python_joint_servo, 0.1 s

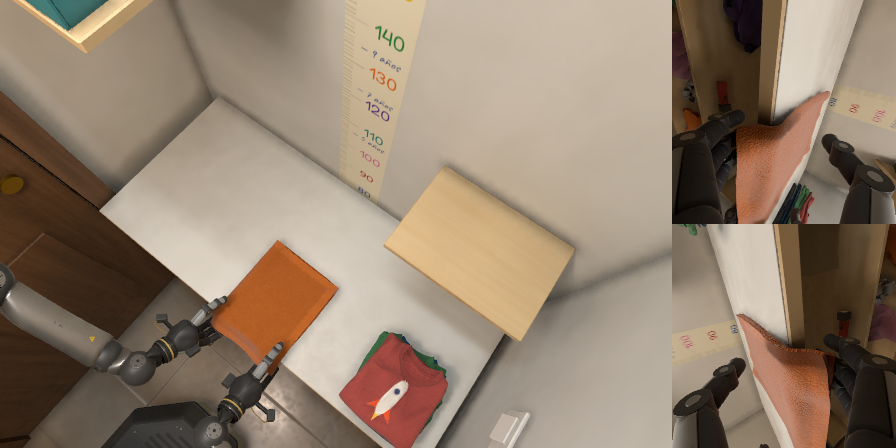R joints 64 32 -125 101 39 -62 -94, 595 -104 11, 86 8 -50, -50 5 -86, 87, tips 0 -54 145, 23 52 147, 0 51 147, -23 51 147. L joints 68 29 -129 102 37 -64 -87, 592 80 19, 86 -11 -50, 50 7 86, 88, tips 0 54 145, 23 -52 147, 0 -52 147, -23 -52 147. Torso joints 745. Base. Camera 637 -269 1176, 28 21 -94, 62 -78 1
right.servo_j([1.109, 0.564, -2.182, 1.759, 0.689, -1.084, -1.646])
right.gripper.move(0.087)
right.move_thumb(0.000, -0.054, 0.145)
right.move_index(0.023, 0.052, 0.147)
right.move_middle(0.000, 0.051, 0.147)
right.move_ring(-0.023, 0.051, 0.147)
left.servo_j([1.182, 0.504, -2.250, 1.773, 0.638, -1.123, -1.511])
left.gripper.move(0.088)
left.move_thumb(0.000, 0.054, 0.145)
left.move_index(0.023, -0.052, 0.147)
left.move_middle(0.000, -0.052, 0.147)
left.move_ring(-0.023, -0.052, 0.147)
torso.move(0.745)
base.move(0.000, 0.000, 0.000)

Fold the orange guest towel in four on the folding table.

right.servo_j([1.119, 0.565, -2.201, 1.782, 0.720, -1.100, -1.665])
right.gripper.move(0.079)
right.move_thumb(0.000, -0.052, 0.145)
right.move_index(0.023, 0.049, 0.147)
right.move_middle(0.000, 0.046, 0.147)
right.move_ring(-0.023, 0.046, 0.147)
left.servo_j([1.188, 0.501, -2.264, 1.786, 0.658, -1.134, -1.520])
left.gripper.move(0.079)
left.move_thumb(0.000, 0.051, 0.145)
left.move_index(0.023, -0.047, 0.147)
left.move_middle(0.000, -0.047, 0.147)
left.move_ring(-0.023, -0.047, 0.147)
